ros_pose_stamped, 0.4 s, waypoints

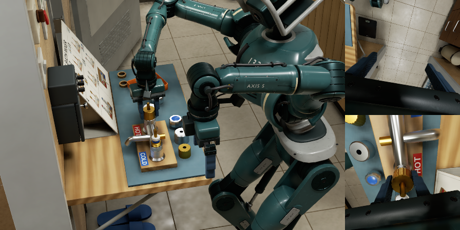R 424 -135 98, 0 0 -100, 100 10 0, 42. L 371 466 395, 0 0 -100, 0 100 0, 110. Base. Camera 601 1456 1263, -13 -80 -59, -98 19 -4
right_pose: {position: {x: 0.4238, y: -0.1353, z: 0.0975}, orientation: {x: -0.671, y: -0.741, z: -0.001, w: 0.001}}
right_gripper: {position: 0.0416}
left_pose: {position: {x: 0.3715, y: 0.4664, z: 0.3953}, orientation: {x: 0.000, y: 1.000, z: 0.000, w: 0.000}}
left_gripper: {position: 0.1100}
base: {forward: 0.0000, left: 0.0000, turn_left: 0.000}

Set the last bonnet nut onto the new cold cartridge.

right_pose: {position: {x: 0.4241, y: -0.1354, z: 0.0978}, orientation: {x: -0.675, y: -0.738, z: -0.003, w: 0.000}}
right_gripper: {position: 0.0536}
left_pose: {position: {x: 0.3714, y: 0.4665, z: 0.3953}, orientation: {x: 0.000, y: 1.000, z: 0.000, w: 0.000}}
base: {forward: 0.0003, left: 0.0002, turn_left: 0.000}
